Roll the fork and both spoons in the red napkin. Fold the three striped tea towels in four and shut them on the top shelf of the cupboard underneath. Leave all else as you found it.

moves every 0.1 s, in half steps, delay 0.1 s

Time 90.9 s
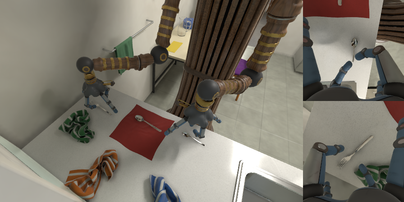C548 R419682411500600500443500418068t500450679i646500658m500537668r355500658e513623454 L556672358500600500475500597020t500520663i646500657m500481663r354500657e637632416

R500506500t500511488m500489498
R500506500t500512488m500488499
Rt500511493m500495500
R502500501m500495500
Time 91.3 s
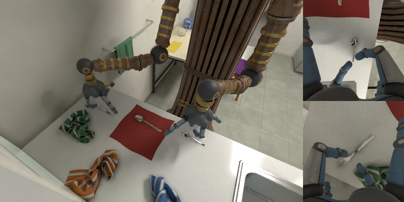C548 R419684410500600500443500418044t500463668i646500658m500526663r355500658e513622454 L556672358500600500475500597020t500520663i646500657m500481663r354500657e637632416

R502500501t500505499
Rt500504500
R502498501t500504500
Rt500506500
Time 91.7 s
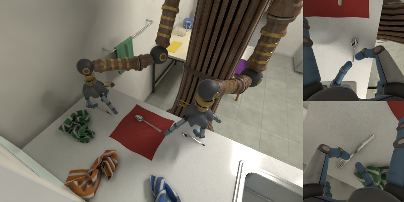C548 R419684410500600500443500418027t500473663i646500658m500520663r355500658e513622454 L556672358500600500475500597020t500520663i646500657m500481663r354500657e637632416

R502500501t500505500
R502504501t500501499i499500501m500497498r501500501
R502510501t500501500i500499500m500501500r499500500
R501518503t500501500i501500500m500501500
